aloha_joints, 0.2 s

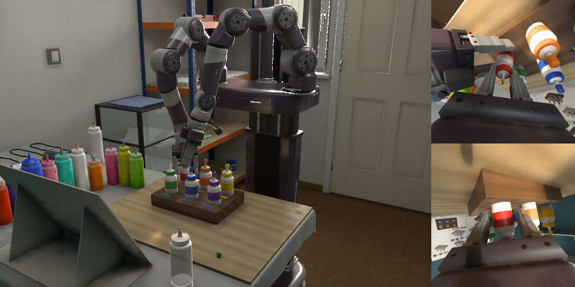R joints 8 48 71 84 -41 -74 -18, 365 -90 83, 63 55 -55, -65 76 1, 60. L joints -42 28 52 85 2 -5 -2, 371 -87 138, 25 -22 -94, 67 75 0, 32. Torso joints 808. Base. Camera 1358 728 597, -78 -54 -30, -57 82 -1
[-0.728, 0.493, 0.915, 1.480, 0.027, -0.090, -0.029, 0.34, 0.135, 0.842, 1.246, 1.462, -0.713, -1.284, -0.307, 0.64, 0.808, 0.000, 0.000, 0.000]

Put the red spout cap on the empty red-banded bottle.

[-0.726, 0.504, 0.919, 1.473, 0.019, -0.098, -0.022, 0.23, 0.136, 0.843, 1.245, 1.461, -0.714, -1.283, -0.305, 0.64, 0.808, 0.000, 0.000, 0.000]
